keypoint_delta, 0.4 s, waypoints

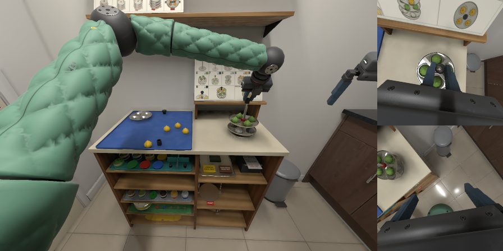R 466 117 323, 16 94 30, 88 0 -48, 110. L 297 193 615, 7 82 57, 99 0 -12, 22. Base. Camera 398, 0 49 87, 100 1 0

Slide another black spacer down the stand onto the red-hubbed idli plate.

R500500500500500501500500501 L501536501478499503521499497 B500500500
